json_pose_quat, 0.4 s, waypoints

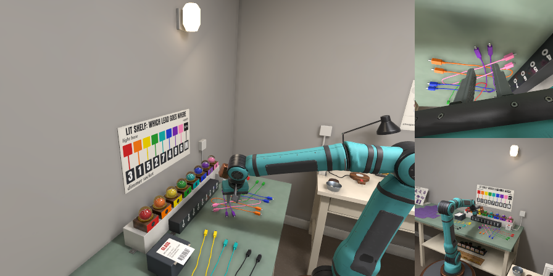R 498 98 114, 27 -27 -93, 69 72 -1, 30. Camera 5 828 681, 64 -71 -29, -74 -67 1
{"arm": {"position": [0.498, 0.098, 0.114], "rotation": [0.178, 0.365, 0.911, -0.075], "gripper": 0.030}}

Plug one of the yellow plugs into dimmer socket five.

{"arm": {"position": [0.486, 0.243, 0.046], "rotation": [0.221, 0.466, 0.848, -0.124]}}
